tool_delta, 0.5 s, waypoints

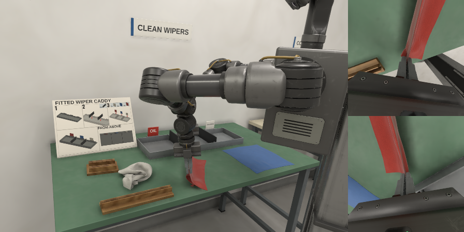R 114 508 1157, 17 99 -2, -98 17 6, 2. L 97 507 913, 16 99 -1, 99 -16 -7, 3. Base. Camera 583, 2 28 96, 100 -6 0

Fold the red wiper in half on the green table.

R498556543511499501520 L498443543489500500519 B500500500
